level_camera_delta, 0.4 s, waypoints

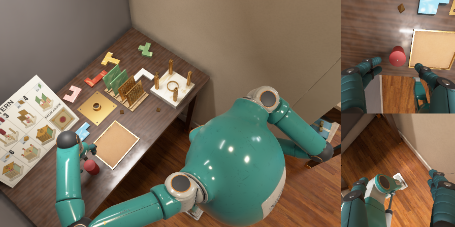R 393 1435 505, -31 91 26, 93 23 30, 126, tips 0 -75 146, 12 74 147, -12 74 147. L -323 1074 293, 0 100 -2, 60 2 80, 71, tips 0 45 145, 12 -43 147, -12 -43 147. Base. Camera 2012, 2 90 43, 100 -3 0

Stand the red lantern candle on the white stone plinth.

R500500500t500500500i500500500m500500500 L502526497500500500490t500497500i500503500m500503500 B500500500
